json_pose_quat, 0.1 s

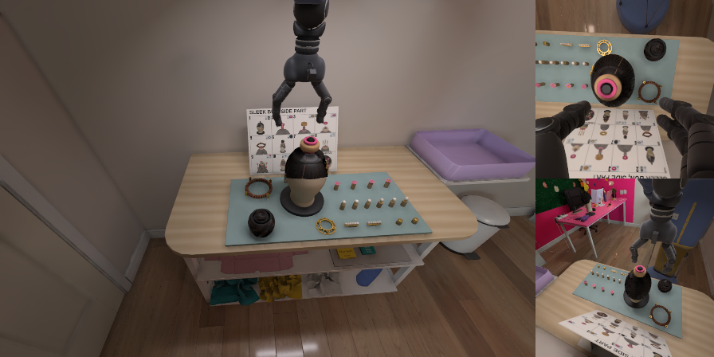R 762 41 366, 0 0 -100, -24 97 1, 108, tips 0 -66 177, 15 65 179, -15 65 179. Base. Camera 138 13 657, 74 15 -66, 20 -98 0
{"arm": {"position": [0.762, 0.041, 0.366], "rotation": [0.001, 0.122, -0.992, -0.002], "gripper": 0.108, "thumb": [0.000, -0.066, 0.177], "index": [0.015, 0.065, 0.179], "middle": [-0.015, 0.065, 0.179]}, "base": [0.000, 0.000, 0.000]}

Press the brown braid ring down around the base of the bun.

{"arm": {"position": [0.772, 0.085, 0.348], "rotation": [-0.001, 0.110, -0.994, -0.001], "gripper": 0.130, "thumb": [0.000, -0.077, 0.177], "index": [0.015, 0.076, 0.178], "middle": [-0.015, 0.075, 0.178]}}
